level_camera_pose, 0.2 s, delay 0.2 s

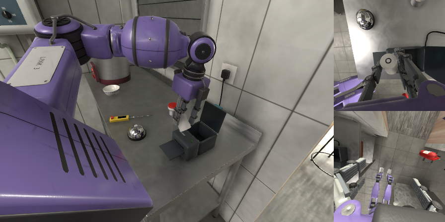R 405 165 173, 0 100 0, 53 0 -85, 128. L 56 322 437, -14 99 7, 76 6 64, 42. Camera 490, 0 56 83, 100 0 0
R601541293500600500553500415128 L514580359486599507576506564042

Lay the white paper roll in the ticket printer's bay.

L531584366504600491584501554036
